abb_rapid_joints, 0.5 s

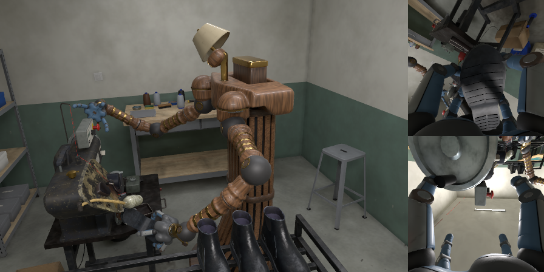R joints 49 56 -38 85 122 -81 -98, 766 -258 1291, 19 98 -1, -69 14 71, 195, tips 0 -111 179, 110 0 179, 0 110 179, -110 0 179. L joints 82 93 -139 113 16 29 22, 528 308 868, 40 -82 -41, 6 48 -88, 97, tips 0 76 178, 38 -9 178, 1 -40 178, -76 11 179. Torso joints 325. Base. Camera 634 1615 1823, -26 -90 -36, -96 29 -4
T_ROB_R: MoveAbsJ [48.5,55.7,-37.7,84.6,121.6,-81.0,-98.1], vmax, fine, tool0;
T_ROB_R: g_MoveTo 195.4;
T_ROB_R: Set_thumb [0.0,-111.3,178.6];
T_ROB_R: Set_index [110.0,0.2,178.9];
T_ROB_R: Set_middle [0.0,109.9,178.5];
T_ROB_R: Set_ring [-110.0,0.2,178.8];
T_ROB_L: MoveAbsJ [82.1,92.9,-139.0,113.1,16.4,29.5,22.1], vmax, fine, tool0;
T_ROB_L: g_MoveTo 96.6;
T_ROB_L: Set_thumb [0.0,76.3,178.2];
T_ROB_L: Set_index [38.1,-9.1,177.7];
T_ROB_L: Set_middle [0.6,-39.9,178.2];
T_ROB_L: Set_ring [-76.2,11.0,178.7];
Set_torso [324.6];
Set_base [0.0,0.0,0.0];

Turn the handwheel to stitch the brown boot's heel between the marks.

T_ROB_R: MoveAbsJ [48.6,55.3,-37.6,85.1,122.0,-81.2,-97.8], vmax, fine, tool0;
T_ROB_R: Set_thumb [0.0,-105.0,180.7];
T_ROB_R: Set_middle [0.0,109.9,178.6];
T_ROB_L: MoveAbsJ [82.8,92.6,-138.6,113.5,15.3,28.6,20.3], vmax, fine, tool0;
T_ROB_L: g_MoveTo 81.6;
T_ROB_L: Set_thumb [1.0,42.3,172.3];
T_ROB_L: Set_index [-0.8,20.4,153.0];
T_ROB_L: Set_middle [-1.0,6.9,150.2];
T_ROB_L: Set_ring [-40.3,-23.1,170.7];
Set_base [0.0,0.1,0.0];
